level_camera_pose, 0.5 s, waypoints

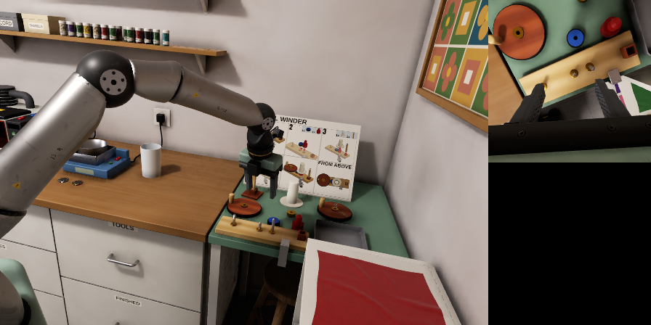R 82 405 823, 12 97 20, 85 0 -53, 66. Base. Camera 1338, 3 37 93, 100 -8 0
R520601456512597520585500447066 B500500500

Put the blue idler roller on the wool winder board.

R535629470504600507587500451066
